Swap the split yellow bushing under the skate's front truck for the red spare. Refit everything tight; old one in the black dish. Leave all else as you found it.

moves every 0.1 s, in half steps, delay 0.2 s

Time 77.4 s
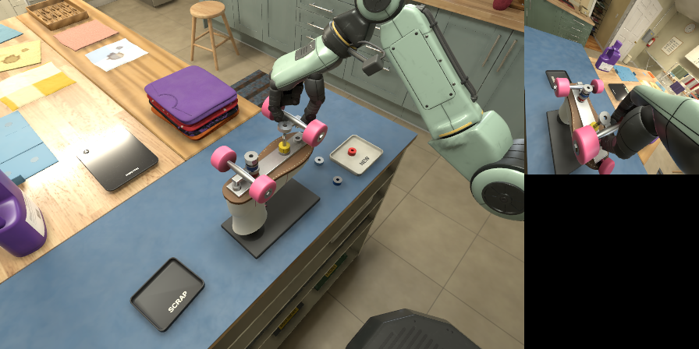C550 R510608380500600500401500511010t520534648i521574649m508552578r487550571e590600330

R500490500t501514496i502486496m500502498r500501498
Rt501516495i502485495m500501499r500502498
hold
Rt501515496i502485495
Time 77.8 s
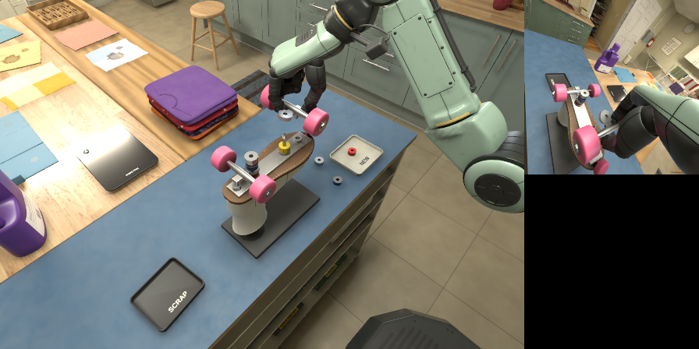C550 R510605380500600500401500511009t520536648i522574649m508554576r487551568e589599332

Rt501514496
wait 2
R500498516502502499500
R500496537
R499494558502504496500
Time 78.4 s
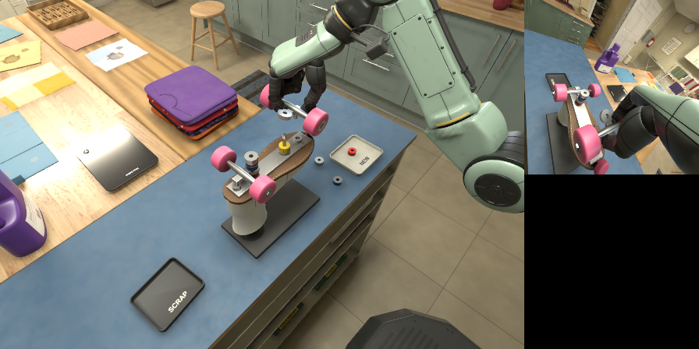C550 R510605380500600500401500511008t520537648i522573649m508554576r487552567e589598332

R499494577503508495500
R499494589505510493500
R499496595505510493500
R499500592505510493500
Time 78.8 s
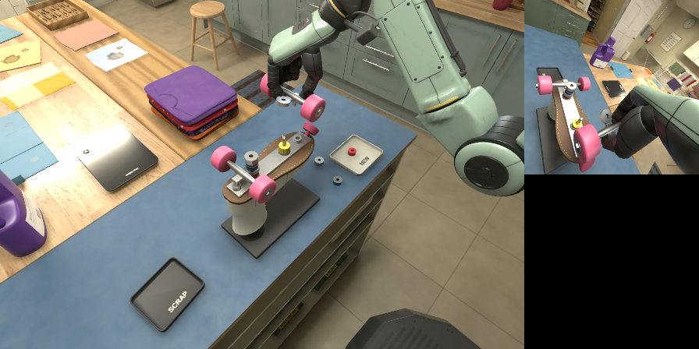C550 R510604395504600502401503516008t520537648i522573649m508554576r487552567e585593341

R500506591505510493500
R498516585505510493500
R499526579505510493500
R498540572506508495500
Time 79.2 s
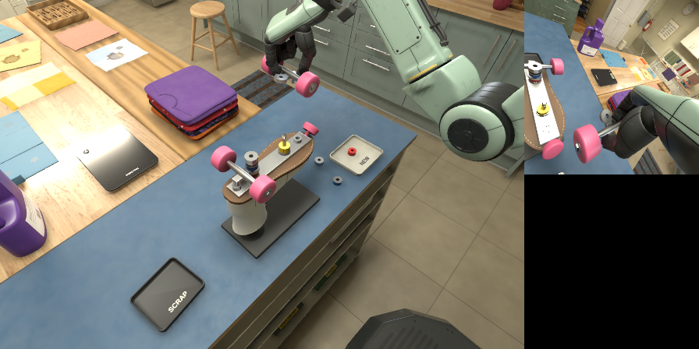C550 R510605415510599503403509523008t520537648i522573649m508554576r487552567e581585352

R498550567506508495500
R499564561506510492500
R498572557506510492500
R497580552505510493500
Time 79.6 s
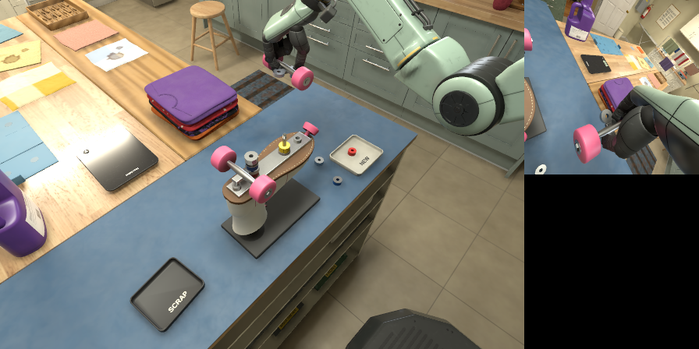C550 R510615431516599505406513530008t520537648i522573649m508554576r487552567e578580358

R497582549506510495500
R499576543506508495500
R498566538505508496500
R497552531505506496500
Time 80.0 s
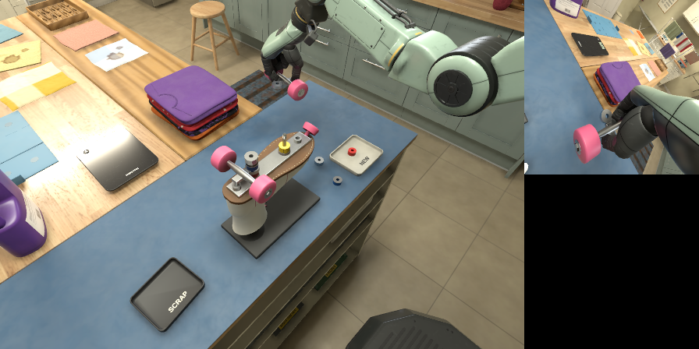C550 R510633443522597506409518537008t520537648i522573649m508554576r487552567e576574363

R500540521
R499520511503502500500
R500506503
hold
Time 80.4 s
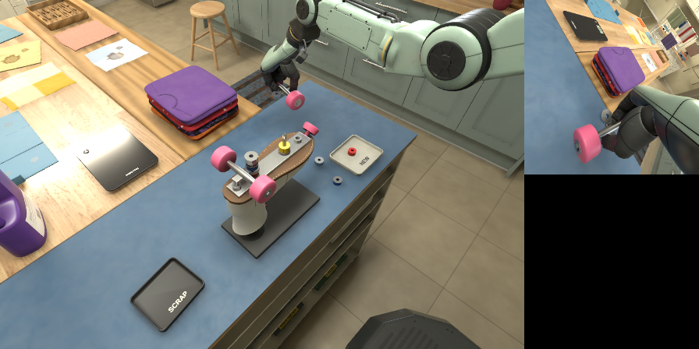C550 R510643449525597506411521541008t520537648i522573649m508554576r487552567e573568367

hold
hold
R499504498
R500516500e500518500
